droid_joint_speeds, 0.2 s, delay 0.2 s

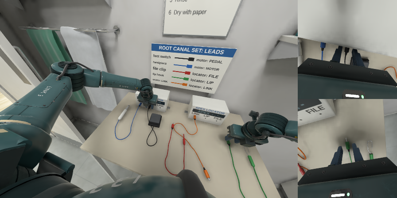R joints 103 55 -125 109 -108 55 -120, 486 -273 891, 31 0 -95, 0 -100 0, 30. L joints 94 35 -114 87 -102 58 -121, 574 185 894, 32 0 -95, 1 -100 0, 30. Torso joints 413. Base. Camera 110 28 1352, 74 26 -63, 33 -94 0

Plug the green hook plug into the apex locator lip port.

[-0.02, -0.01, -0.01, -0.02, -0.01, -0.02, 0.00, 0.72, 0.03, 0.00, 0.01, 0.00, 0.03, 0.03, -0.02, 0.72, -0.016, 0.000, 0.000, 0.00]
